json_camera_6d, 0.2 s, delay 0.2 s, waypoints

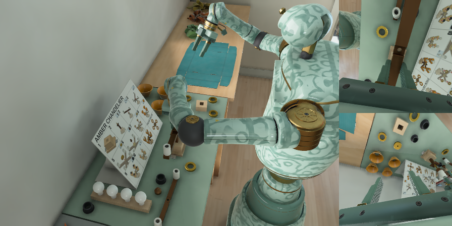R 143 -309 1454, -40 82 41, 45 57 -69, 62. L 31 56 1242, 3 76 65, -96 -14 22, 23. Base. Camera 1047, -3 -76 -66
{"right": {"position": [0.143, -0.309, 1.454], "rotation": [0.797, 0.087, 0.598, 0.454, 0.568, -0.686], "gripper": 0.062}, "left": {"position": [0.031, 0.056, 1.242], "rotation": [-0.260, 0.634, -0.729, -0.965, -0.144, 0.219], "gripper": 0.023}, "base": [0.000, 0.000, 0.000]}

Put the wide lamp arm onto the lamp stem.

{"right": {"position": [0.143, -0.308, 1.454], "rotation": [0.798, 0.087, 0.596, 0.450, 0.571, -0.687], "gripper": 0.062}, "left": {"position": [0.024, 0.008, 1.313], "rotation": [-0.272, 0.630, -0.727, -0.962, -0.161, 0.220], "gripper": 0.000}, "base": [0.000, -0.001, 0.000]}
